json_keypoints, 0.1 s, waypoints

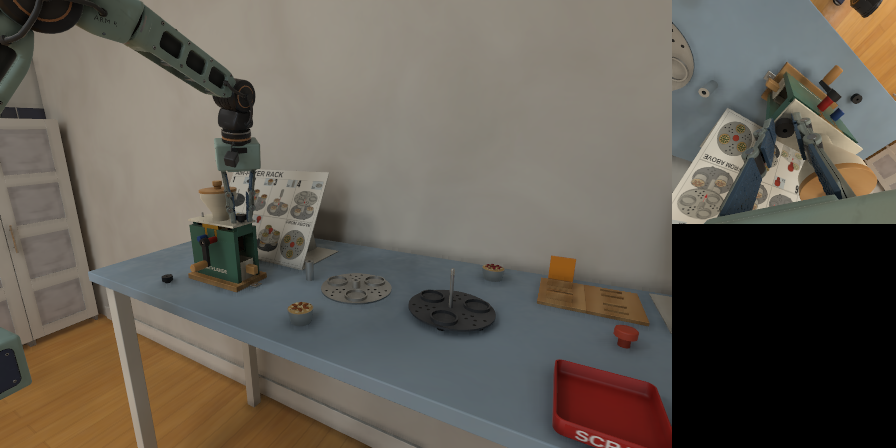R 564 -92 191, 17 20 -97, -75 66 0, 26. Base. Camera -80 -693 373, 86 45 -25, 46 -89 -2
{"arm": {"points": [543.7, -115.8, 307.2, 581.4, -107.2, 191.3, 546.8, -76.7, 191.4]}, "base": [0.0, 0.0, 0.000]}

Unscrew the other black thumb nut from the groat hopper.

{"arm": {"points": [560.6, -123.7, 307.2, 585.6, -97.0, 191.3, 548.2, -89.0, 191.4]}, "base": [0.7, 0.5, 0.000]}
